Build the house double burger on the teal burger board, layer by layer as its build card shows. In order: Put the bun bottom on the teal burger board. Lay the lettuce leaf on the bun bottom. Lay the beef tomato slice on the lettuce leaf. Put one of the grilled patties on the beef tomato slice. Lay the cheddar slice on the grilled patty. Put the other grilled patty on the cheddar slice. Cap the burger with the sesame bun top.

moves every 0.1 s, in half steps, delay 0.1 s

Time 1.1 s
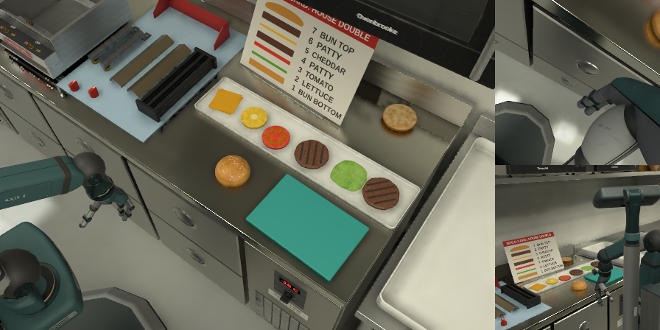C557 R399781395455582464564557551096t515488623i521606624m504606625e342687345

hold
R500496500
R500490500e500490500
R500480500e502478501
R500470500e502466501
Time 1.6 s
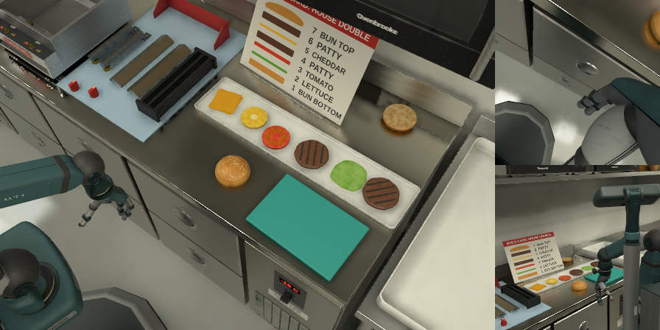C557 R398779395455582464564557551096t515488623i521606624m504606625e341687345

R500460500e500460500
R500452500e498458499
R500448500e497458497
R500452500e499460498
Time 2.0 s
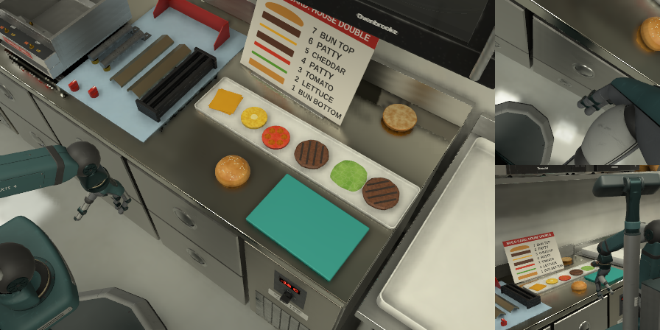C557 R398769395455582464564557551096t515488623i521606624m504606625e341678345

R500456500e500460500
R500460500e500460500
R500462500e502460501
R500460500e500460500
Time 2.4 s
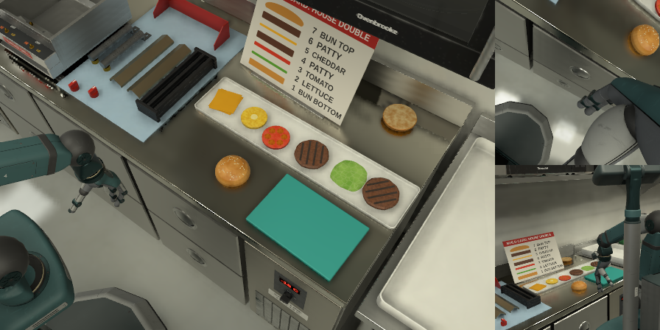C557 R398760395455582464564557551096t515488623i521606624m504606625e341669344

R500462500e500460500
R500460500e500460500
R501462498e500460500
R500460500e500460500
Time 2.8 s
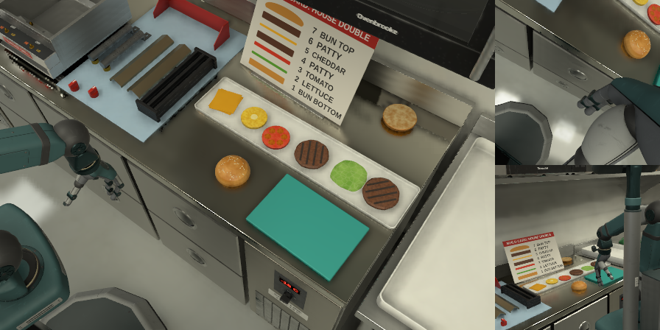C557 R398751395455582464564557551096t515488623i521606624m504606625e341661344

R500462500e502460501
R500460500e500460500
R500460500e500460500
R500460500e502460501
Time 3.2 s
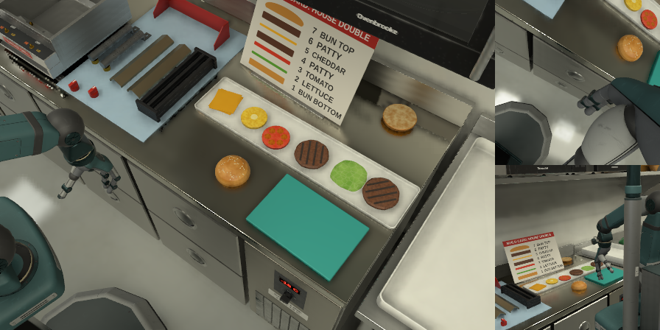C557 R398742395455582464564557551096t515488623i521606624m504606625e341652344

R500462500e502460501
R500462500e500460500
R500460500e500460500
R500460500e500460500
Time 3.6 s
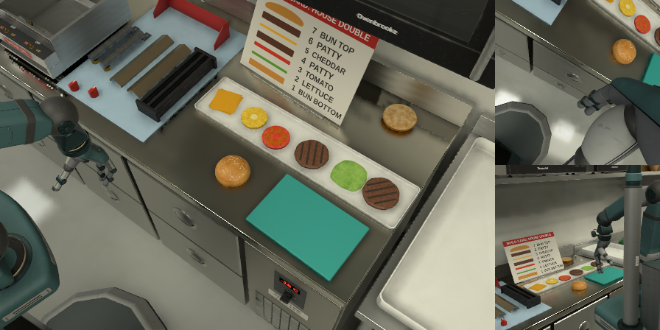C557 R398733395455582464564557551096t515488623i521606624m504606625e341643344

R500462500e502460501
R500472500e505458504
R500482500e505470504
hold
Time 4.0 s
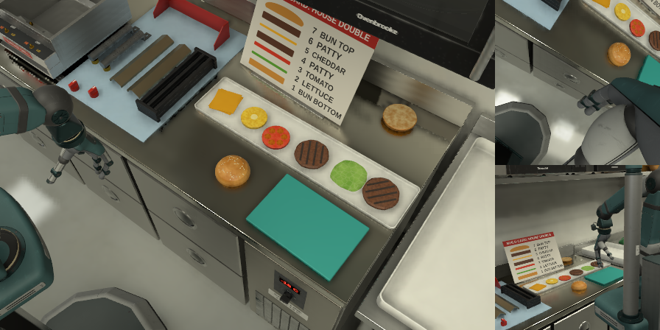C557 R398726395455582464564557551096t515488623i521606624m504606625e341634345

hold
hold
hold
hold
B500500498
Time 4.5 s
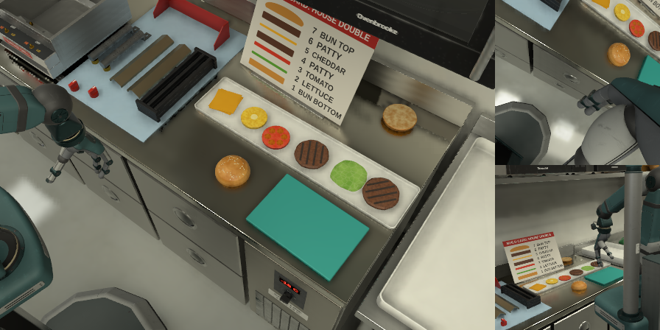C557 R398726395455582464564557551096t515488623i521606624m504606625e342632345

B500500491
B500500480
R502498499 B500500469
B500500459
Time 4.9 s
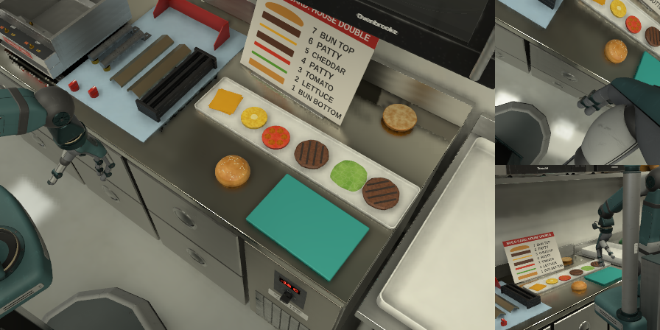C557 R400726393454582466566557548096t515488623i521606624m504606625e342632345

B500500449
B500500441
B500500434
R500500498 B500500430
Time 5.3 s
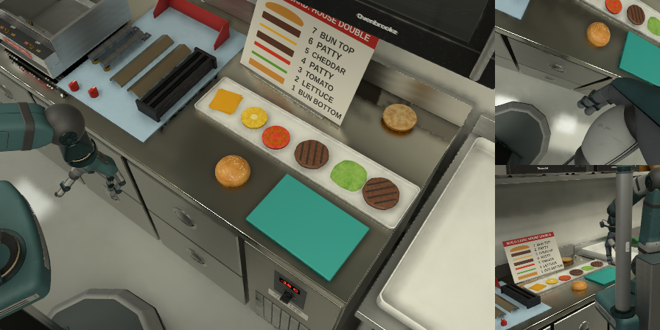C557 R407726383449582474573557537096t515488623i521606624m504606625e341632345

B500500426
B500500423
B500500422
B500500423
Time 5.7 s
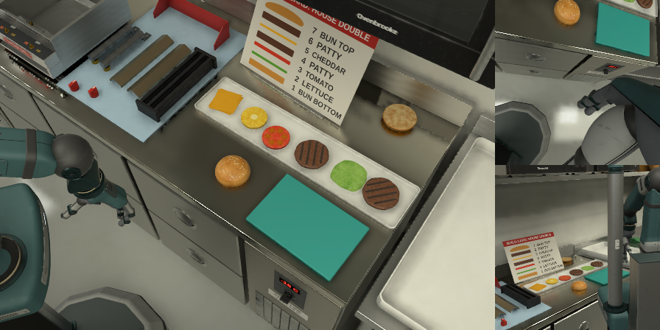C557 R414726367444582486580557519096t515488623i521606624m504606625e341632345

B500500426
B500500429
B500500435
B500500442
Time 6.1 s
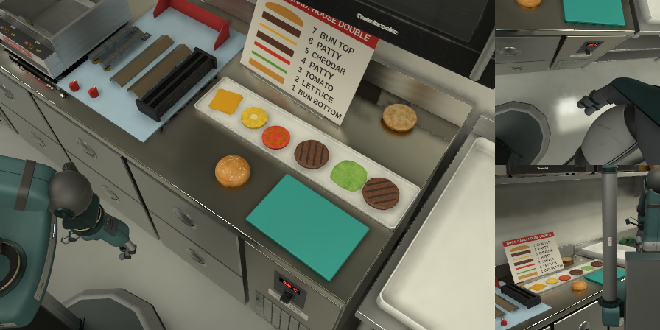C557 R417726350443582499582557501096t515488623i521606624m504606625e341632346

R500500500 B500500450
B500500459
B500500469
B500500480
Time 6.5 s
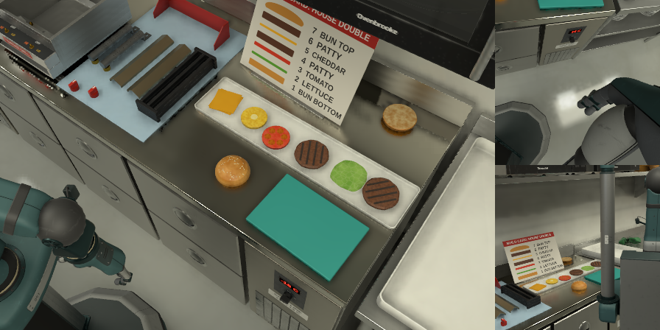C557 R417726339443582507581557489096t515488623i521606624m504606625e341632346

R501500502 B500500491
B505500499
B515500501
B527500501
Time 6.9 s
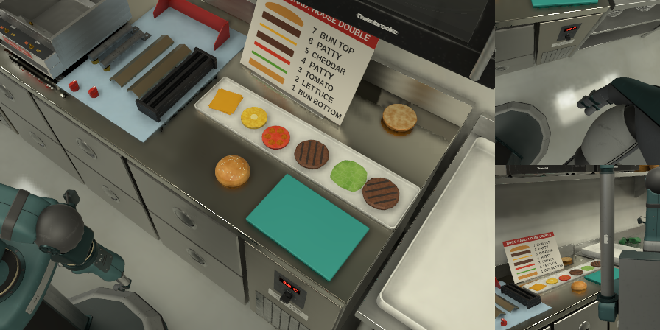C557 R418726338444582509581557487096t515488623i521606624m504606625e342632346

B539500500
B548500500
B555500500
B560500500
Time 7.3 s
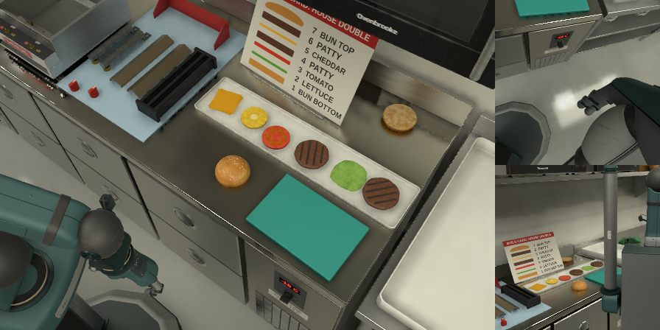C557 R436726335444582509581557487096t515488623i521606624m504606625e358632343

B563500500
B563500500
R500500500 B560500500
B554500500
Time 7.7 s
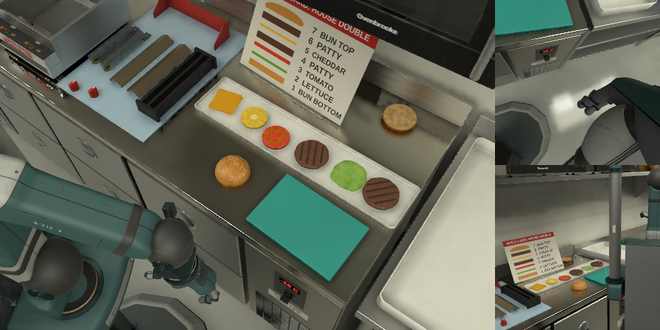C557 R464726330443582509581557487096t515488623i521606624m504606625e385632339

B546500500
B537500500
B525500500
B512500500
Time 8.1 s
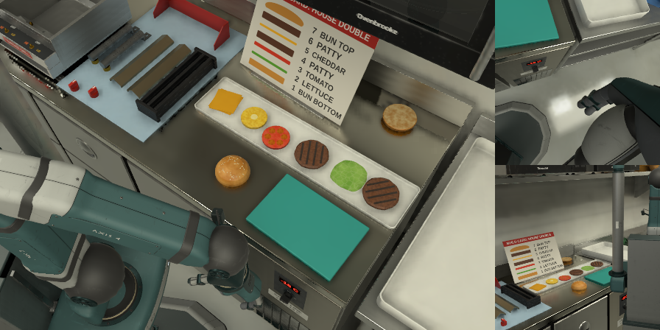C557 R483726328443582509581557487096t515488623i521606624m504606625e405632336

B504500503
B501500509
B502500518
B504500528
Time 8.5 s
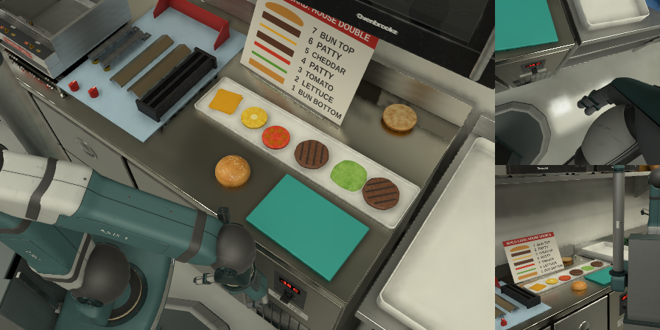C557 R484726329443582508581557489096t515488623i521606624m504606625e409632335

B506500537
B507500545
R501500502 B508500552
B509501559
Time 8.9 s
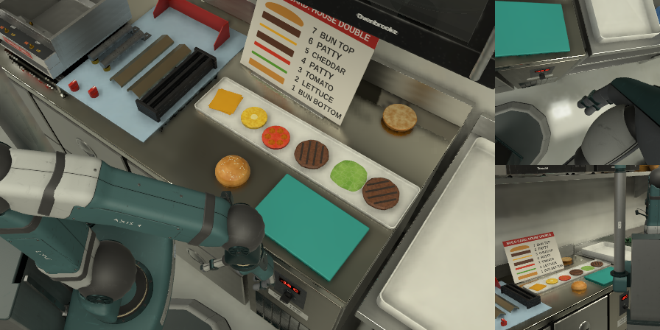C557 R487726337443582501582557499096t515488623i521606624m504606625e411632335

B511501565
B512501570
R500500500 B512501573
B512501577
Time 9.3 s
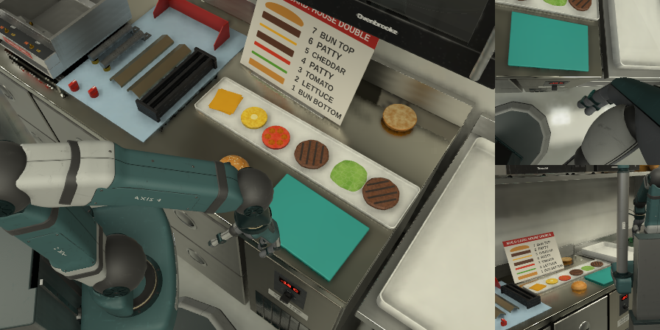C557 R490726353444582489581557515096t515488623i521606624m504606625e416632335

B513501580
B513501580
B513501579
B513501579
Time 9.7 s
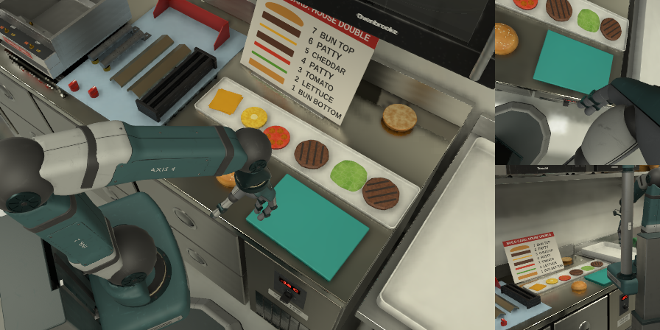C557 R489726372448582476574557534096t515488623i521606624m504606625e421632336

B512501578
B512501575
B511501570
B510501564
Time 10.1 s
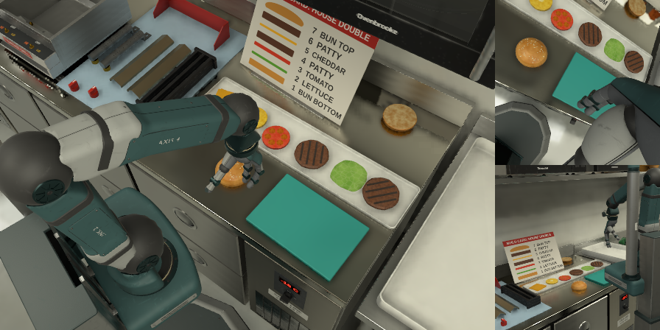C557 R484726389455582465564557551096t515488623i521606624m504606625e426632339

B509501557
B509501551
B507501544
B506501536
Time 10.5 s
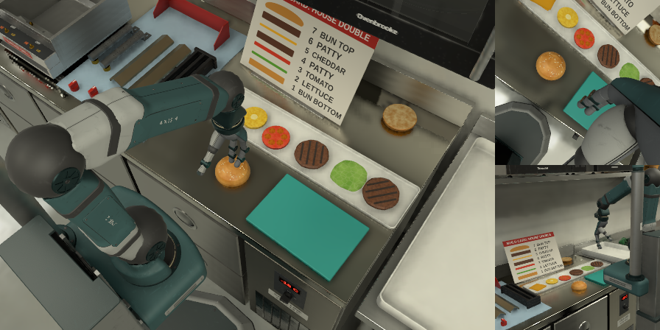C557 R477726401462582457555557561096t515488623i521606624m504606625e429632341

B504501527
B503501518
B501501509
R501500498
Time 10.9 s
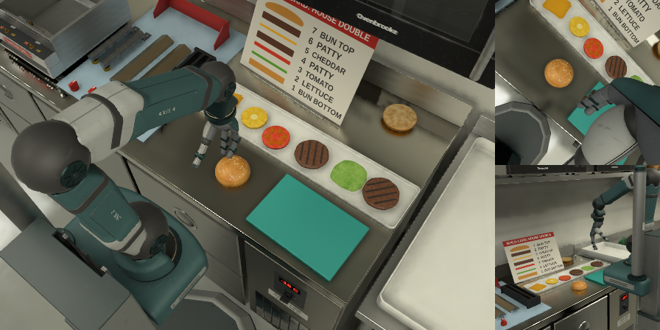C557 R474726405465582455550557565096t515488623i521606624m504606625e431632343

hold
hold
hold
B500500500
Rt500496499i500505498m500502499
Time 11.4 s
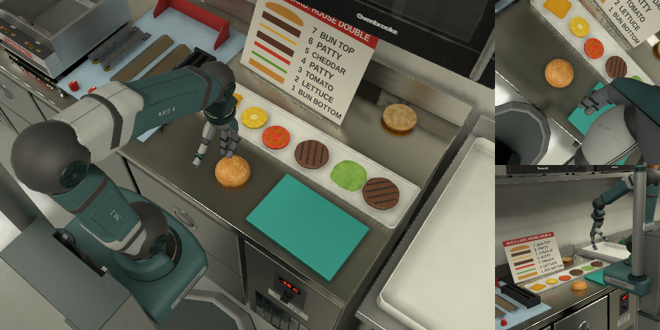C557 R474726405465582455550557565096t515488623i521606624m504606625e431632343

Rt500488495i500514493m500509495
Rt499482489i500519488m500514491
Rt499481486i500518486m500520485
Rt504486488i500513489
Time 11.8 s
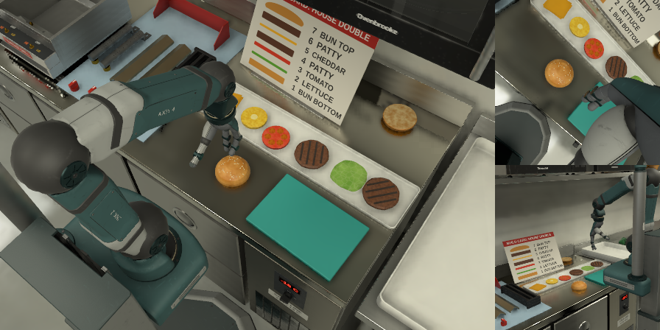C557 R474726405465582455550557565096t515473616i521620617m504617619e431632343

Rt501493493i500507493m500510492
hold
hold
R516506509503502499500t499504504i500490507m500493506
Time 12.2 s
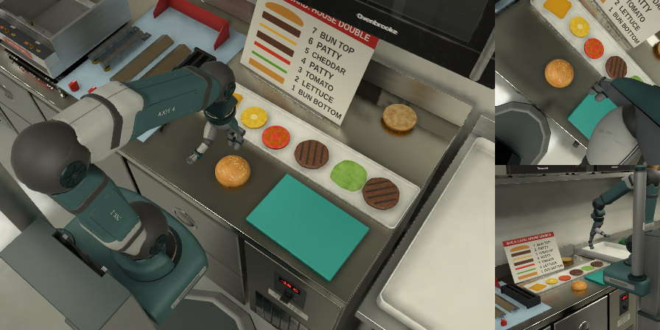C557 R474726405465582455550557565096t516464607i521630608m504630608e431632343

R534512517505506496500t500512509i500487510m500488510
R553518528508510493500t500512509i500487510m500488510
R569524537510512490500t500510507i500488508m500488509
R581530544511510488500t500506504i500488508m500487508
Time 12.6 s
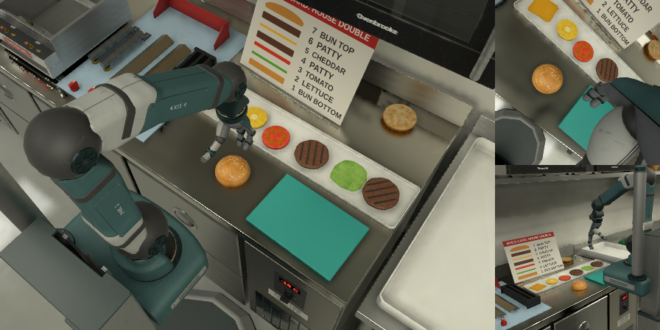C557 R482729410466585460555553564096t515474615i521617618m504619618e434631348

R589534547512510486500t500504502i500488506m500487505
R592534549514510487500t500504502i500488504m500486503
R592532549513510485500t500505503i500489502m500488501
R590532548513508485500t500508505i500490501m500487501
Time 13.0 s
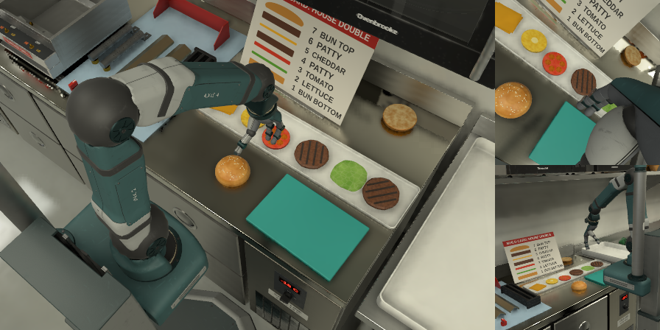C557 R501736422470591471564542564096t515481619i521601625m504602625e446631361

R590532548513506485500t500507504i500488500m500488500
R592534549513506485500t500513503i500488500m500488500
R592534549513506485500t500512502i500489500m500488500
R592534549514504483500t500512501i500488500m500488500
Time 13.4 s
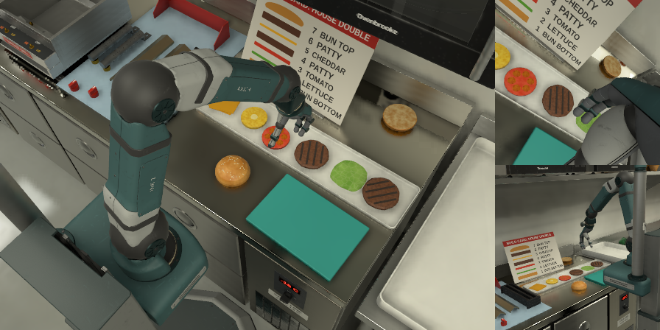C557 R521744434478596481571529564079t515493624i521586625m504586625e459634372

R590532548514504483500t500512500i500488500m500488500
R590532548513504485500t500511500i500488500m500489500
R589534549512504484500t500511500i500495500m500495500
R591534550512504484500t500511500i500496500m500496500
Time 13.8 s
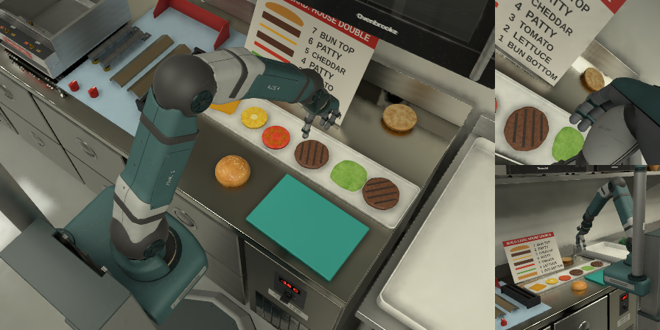C557 R541751445488599490576516563050t515507625i521572626m504572626e472641382

R591534550512504484500t500511500
R591534550513502482500t500512500
R591534550513502482500t500503499i500497499m500498499
R589534549512504484500t500509498i500492498m500496498
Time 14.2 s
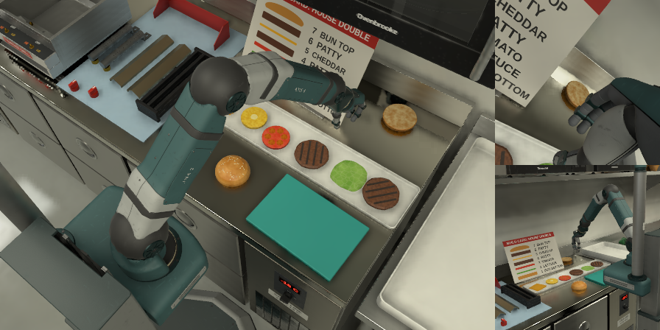C557 R561759457499600499578502563034t515521625i521569625m504569626e485652391

R589534549513504485500t500503500i500498500m500499500
R589534549512502484500t501512498i500494499m500497499
R588534551512502484500t500500501i500505501m500502501
R590534552513502482500
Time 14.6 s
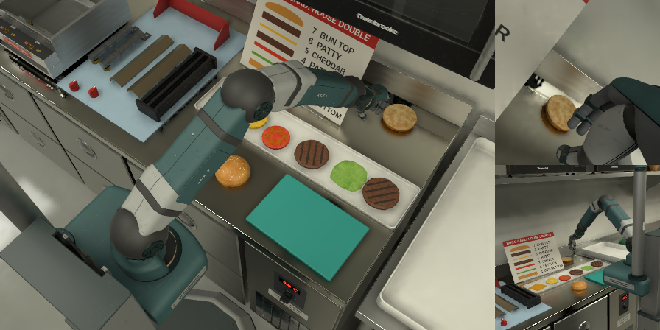C557 R581766468509599507579489561022t516528623i521563624m504566624e496667398

R589534549513502482500m500503501
R581530544512502484500
R568526539510502487500
R550518529508500491500
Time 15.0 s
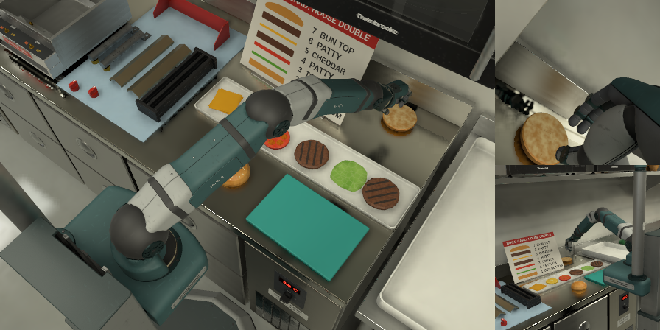C557 R599773479519597515578476558029t515525624i521569625m504569625e505687404

R533512519505500491500
R518504508
hold
hold
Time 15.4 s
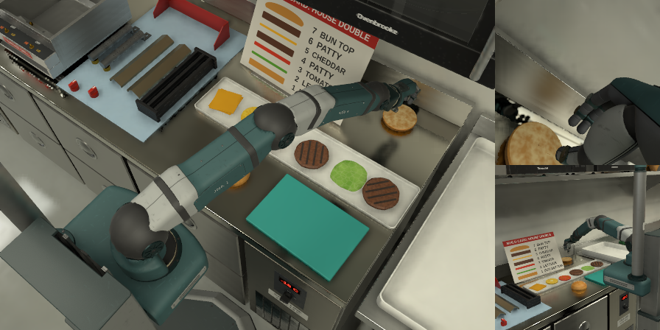C557 R605776483523596517577471557030t515525624i521569625m504569625e508700406

hold
R494512499502500497500
R487528495506500494500
R480542491507500492500
R478548490508500491500
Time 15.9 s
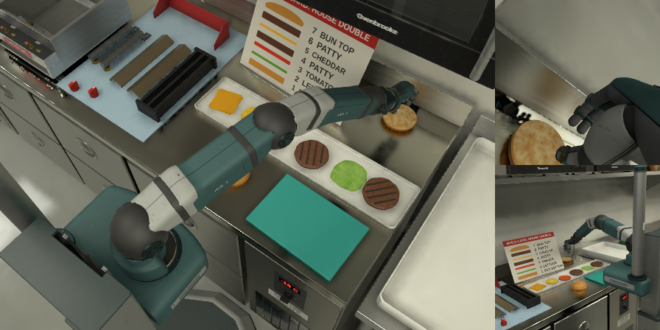C557 R604779483526595519576468557030t515525624i521569625m504569625e508699406

R482548492506500490500
R488544493504500493500
R495536497502500497500
R497532501501500498500
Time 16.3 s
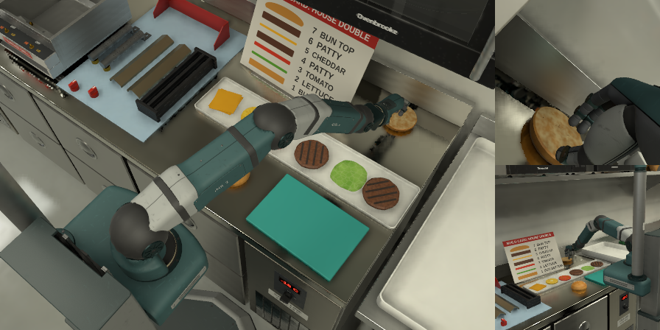C557 R601788481532592524573460555030t515525624i521569625m504569625e508700406

R501526503501500498500
R502522501
R502510501
hold
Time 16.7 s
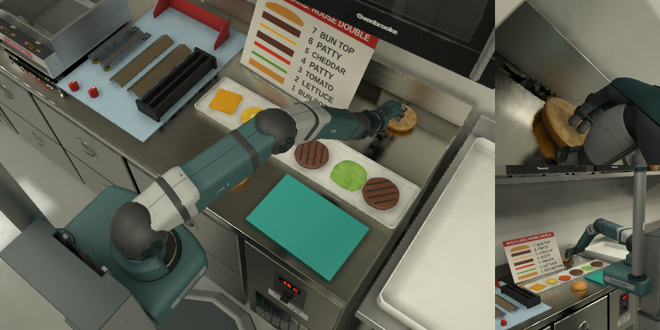C557 R601794481532591524573459555030t515525624i521569625m504569625e508705407

R500502500
Rt500498500
hold
R500506500
R500510500
R502512501t499498501
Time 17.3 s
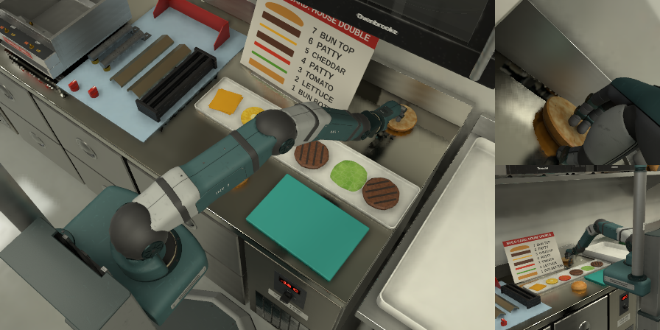C557 R601795481533591525573459555029t515526624i521569625m504569625e508706407

R502510501t499497501
Rt499496501
hold
Rt500501501i500495500m500495500
R506504501t500502501
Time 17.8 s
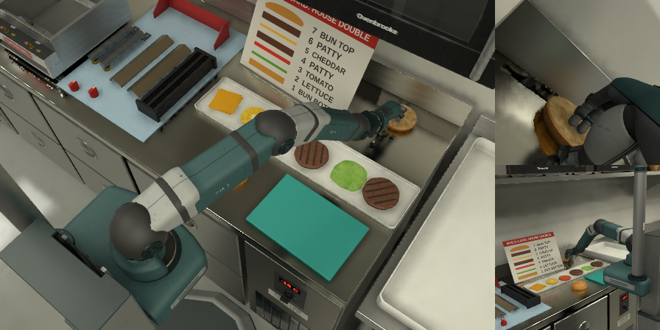C557 R601795481532591525573459555028t515527624i521569625m504569625e508706407

R511500502t500503500i500495500m500495500
R508500502t500504500i500495500m500495500
R503502502t500505500i500495500m500495500
R502502501i500495500m500495500
